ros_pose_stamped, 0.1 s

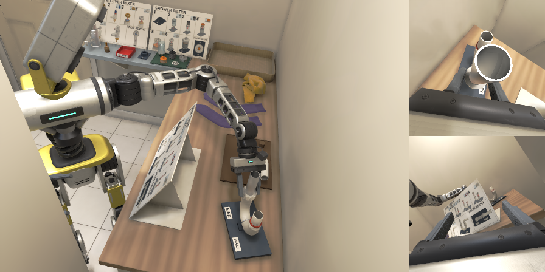R 215 -59 136, 46 85 26, 85 -34 -41, 110. L 486 478 158, 60 -19 -78, -30 -95 0, 50. Base. Camera 878 -15 923, -61 43 -67, 50 86 10
right_pose: {position: {x: 0.2153, y: -0.0591, z: 0.1359}, orientation: {x: -0.578, y: -0.189, z: -0.577, w: 0.544}}
right_gripper: {position: 0.1100}
left_pose: {position: {x: 0.4861, y: 0.4779, z: 0.1581}, orientation: {x: 0.931, y: -0.145, z: 0.331, w: 0.051}}
left_gripper: {position: 0.0499}
base: {forward: 0.0000, left: 0.0000, turn_left: 0.000}

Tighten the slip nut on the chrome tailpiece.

right_pose: {position: {x: 0.2157, y: -0.0590, z: 0.1358}, orientation: {x: -0.579, y: -0.189, z: -0.577, w: 0.545}}
left_pose: {position: {x: 0.4868, y: 0.4767, z: 0.1571}, orientation: {x: 0.901, y: -0.277, z: 0.320, w: 0.098}}
left_gripper: {position: 0.0399}
base: {forward: -0.0001, left: 0.0000, turn_left: 0.000}
